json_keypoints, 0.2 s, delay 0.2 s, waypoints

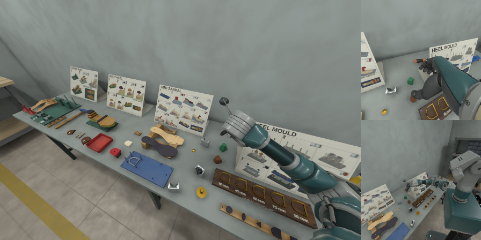R 519 -276 249, 42 13 -90, 31 -95 0, 68, tips 15 5 125, 21 88 125, 4 88 126, -12 88 122, -28 90 109. Base. Camera 136 -11 672, 75 -5 -66, -7 -100 0
{"arm": {"points": [468.6, -292.3, 356.2, 505.8, -234.7, 248.4, 532.6, -318.2, 248.8], "thumb": [15.3, 5.3, 124.5], "index": [21.5, 88.0, 125.4], "middle": [4.1, 88.0, 125.8], "ring": [-12.3, 88.3, 121.8], "little": [-27.8, 89.7, 109.1]}, "base": [0.0, 0.0, 0.000]}

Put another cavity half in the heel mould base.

{"arm": {"points": [488.3, -250.8, 316.2, 539.7, -204.1, 208.9, 543.0, -291.8, 208.3], "thumb": [15.4, 5.0, 124.6], "index": [21.4, 88.1, 125.4], "middle": [4.1, 88.2, 125.8], "ring": [-12.3, 88.4, 121.8], "little": [-28.0, 90.6, 109.1]}, "base": [0.3, 0.3, 0.000]}
